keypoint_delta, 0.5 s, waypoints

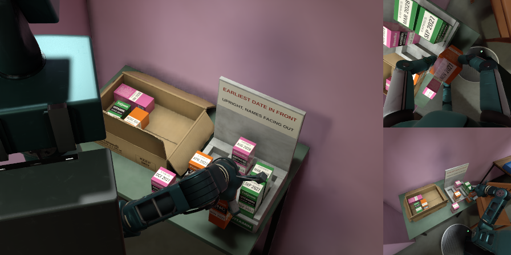R 108 1050 687, 14 96 25, -50 28 -82, 50, tips 0 -32 152, 29 17 152, -30 17 152. Camera 2002, 2 76 65, 100 -3 0

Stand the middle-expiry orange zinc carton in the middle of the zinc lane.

R495408564493502492510495516t500508498i485494495m515493495
